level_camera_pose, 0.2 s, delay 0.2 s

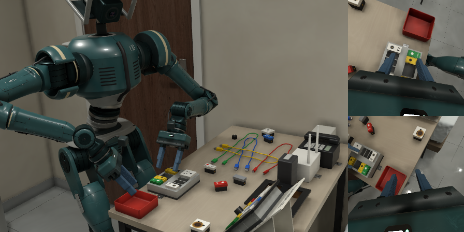R -159 564 1047, 57 82 5, 7 1 -100, 50. L -59 603 1249, -29 82 -50, -87 -1 49, 56. Base. Camera 691, -2 32 95, 100 6 0
R460641512557582505507501400050 L485651562471582450413499549056 B500500500

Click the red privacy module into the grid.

L507651559487582445403500523059
